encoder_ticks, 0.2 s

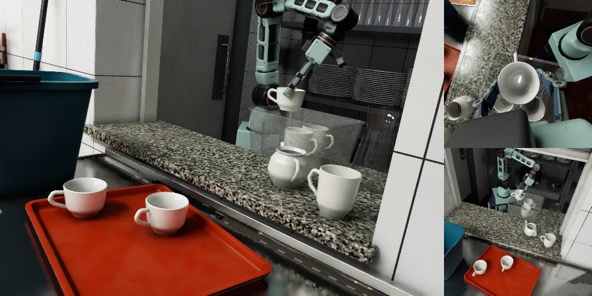R joints 58 12 100 105 151 -99 -37, 330 75 221, -5 -46 -88, -99 12 0, 94. Torso joints 380. Camera 1609 21 334, -96 -12 -26, -15 98 11
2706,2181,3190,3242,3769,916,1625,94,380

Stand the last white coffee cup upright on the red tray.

2702,2181,3184,3240,3768,916,1622,75,380
